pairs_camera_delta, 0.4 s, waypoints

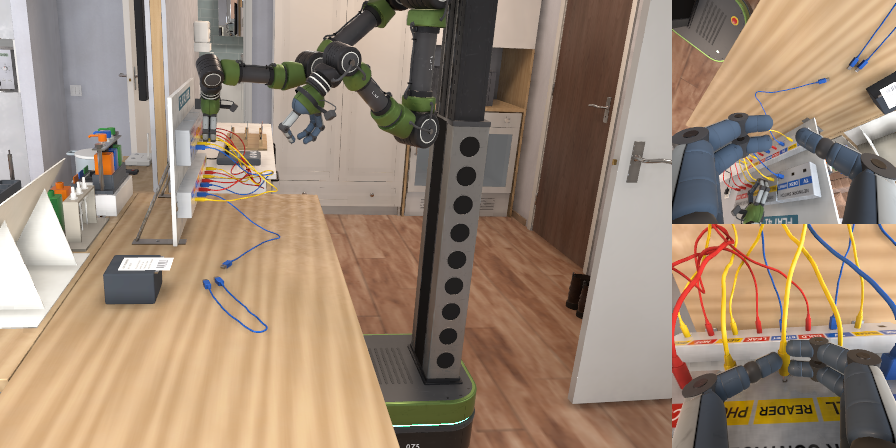R -399 -259 1935, -8 95 30, 16 31 -94, 3, tips 0 -10 127, 12 10 130, -12 10 130. L -100 -208 1558, -29 81 51, -69 20 -70, 22, tips 0 20 130, 12 -19 131, -12 -19 131. Base. Camera 1429, 5 -95 -31

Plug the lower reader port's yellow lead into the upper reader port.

R: position x=-6 y=-1 z=-1 rotation rx=+0.1 ry=-0.4 rz=-0.2 grip=-3 thumb thumb_x=+0 thumb_y=+11 thumb_z=-7 index index_x=+0 index_y=-12 index_z=-7 middle middle_x=+0 middle_y=-10 middle_z=-5 | L: position x=+0 y=+0 z=+0 rotation rx=-0.1 ry=-0.1 rz=-0.4 thumb thumb_x=+0 thumb_y=+0 thumb_z=+0 index index_x=+0 index_y=+0 index_z=-1 middle middle_x=+0 middle_y=+0 middle_z=+1 | base forward=+0 left=+0 turn_left=+0.0
